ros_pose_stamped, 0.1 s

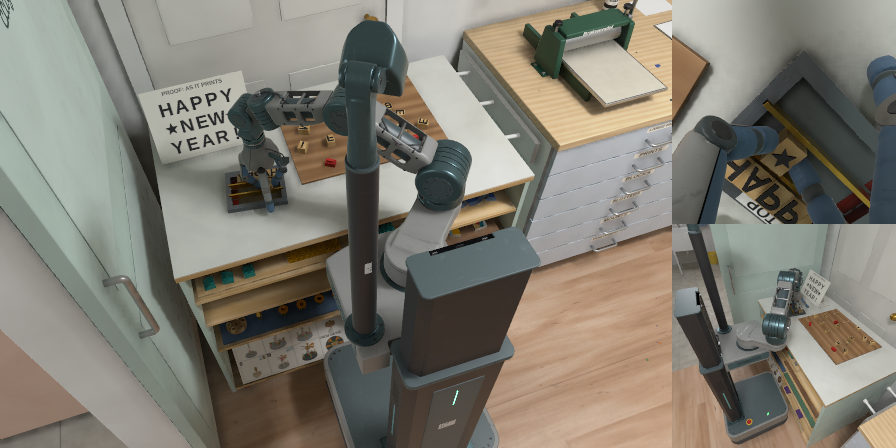R 492 266 30, -1 -6 -100, 12 99 -6, 20, tips 0 -19 157, 97 0 156, 0 19 157, -109 0 150. Base. Camera -624 350 1206, 60 -15 -78, -30 -95 -5
pose: {position: {x: 0.4921, y: 0.2665, z: 0.0300}, orientation: {x: -0.063, y: -0.998, z: 0.029, w: 0.001}}
gripper: {position: 0.0197}
thumb: {thumb_x: 0.0000, thumb_y: -0.0193, thumb_z: 0.1570}
index: {index_x: 0.0972, index_y: 0.0000, index_z: 0.1558}
middle: {middle_x: 0.0000, middle_y: 0.0194, middle_z: 0.1573}
ring: {ring_x: -0.1090, ring_y: 0.0000, ring_z: 0.1503}
base: {forward: 0.0000, left: 0.0000, turn_left: 0.000}

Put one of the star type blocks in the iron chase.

pose: {position: {x: 0.4921, y: 0.2686, z: 0.0372}, orientation: {x: -0.062, y: -0.991, z: 0.116, w: 0.007}}
gripper: {position: 0.0257}
thumb: {thumb_x: 0.0000, thumb_y: -0.0233, thumb_z: 0.1570}
index: {index_x: 0.0973, index_y: 0.0000, index_z: 0.1557}
middle: {middle_x: 0.0000, middle_y: 0.0234, middle_z: 0.1573}
ring: {ring_x: -0.1089, ring_y: 0.0000, ring_z: 0.1503}
